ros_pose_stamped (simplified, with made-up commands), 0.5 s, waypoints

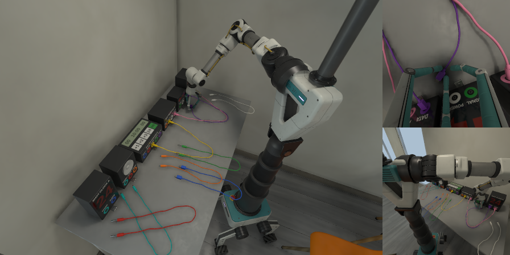R 289 -625 15, 0 -5 -100, 100 -3 0, 24, tips 0 -19 200, 16 9 199, -16 9 199. Base. Camera 576 498 1029, -18 -66 -73, -98 22 4
pose: {position: {x: 0.2889, y: -0.6252, z: 0.0149}, orientation: {x: 0.717, y: 0.696, z: -0.018, w: 0.017}}
gripper: {position: 0.0243}
thumb: {thumb_x: 0.0000, thumb_y: -0.0186, thumb_z: 0.1998}
index: {index_x: 0.0161, index_y: 0.0093, index_z: 0.1992}
middle: {middle_x: -0.0161, middle_y: 0.0091, middle_z: 0.1994}
base: {forward: 0.0000, left: 0.0000, turn_left: 0.000}

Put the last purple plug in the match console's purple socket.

pose: {position: {x: 0.2885, y: -0.6249, z: 0.0124}, orientation: {x: 0.718, y: 0.696, z: -0.018, w: 0.018}}
gripper: {position: 0.0144}
thumb: {thumb_x: 0.0000, thumb_y: -0.0120, thumb_z: 0.1993}
index: {index_x: 0.0121, index_y: 0.0073, index_z: 0.1992}
middle: {middle_x: -0.0119, middle_y: 0.0070, middle_z: 0.1993}
base: {forward: 0.0001, left: 0.0000, turn_left: 0.000}
